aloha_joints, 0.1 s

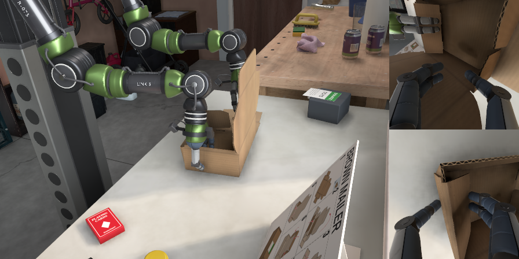R joints -14 13 75 -20 -93 -79, 526 -100 40, -2 33 -94, -5 94 33, 50, tips 0 -33 145, 12 34 146, -12 35 146. L joints -1 10 84 8 -82 -80, 579 100 105, 26 -73 -64, 2 66 -75, 40, tips 0 29 145, 12 -28 146, -12 -28 146. Torso joints 735. Base. Camera 882 -861 607, -39 78 -49, 91 40 -8
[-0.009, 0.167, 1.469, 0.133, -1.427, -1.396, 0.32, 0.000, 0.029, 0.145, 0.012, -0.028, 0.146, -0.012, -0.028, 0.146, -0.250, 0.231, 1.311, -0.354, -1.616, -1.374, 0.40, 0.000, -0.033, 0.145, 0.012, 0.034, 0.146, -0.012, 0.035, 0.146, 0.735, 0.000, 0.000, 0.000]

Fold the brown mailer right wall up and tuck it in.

[0.003, 0.175, 1.408, 0.168, -1.385, -1.422, 0.56, 0.000, 0.059, 0.145, 0.012, -0.028, 0.146, -0.012, -0.028, 0.146, -0.310, 0.261, 1.246, -0.476, -1.639, -1.313, 0.33, 0.000, -0.028, 0.144, 0.012, 0.030, 0.146, -0.012, 0.030, 0.146, 0.733, 0.000, 0.000, 0.000]
